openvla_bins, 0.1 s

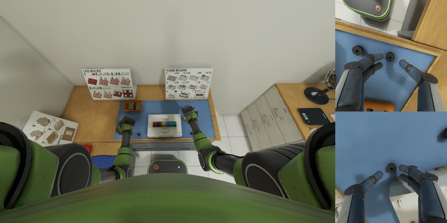R 159 44 1063, 0 45 89, -17 88 -45, 34, tips 0 -26 146, 12 25 146, -12 25 147. L -332 185 991, 0 45 89, -98 16 -8, 34, tips 0 26 146, 12 -25 146, -12 -25 147. Base. Head 0 63. Camera 1027, 0 -45 -89

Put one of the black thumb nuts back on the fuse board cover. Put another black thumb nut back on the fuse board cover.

129 130 132 128 128 128 68 128 128 128 128 128 128 128 128 128 127 130 131 128 128 128 68 128 128 128 128 128 128 128 128 128 128 128 128 128 128
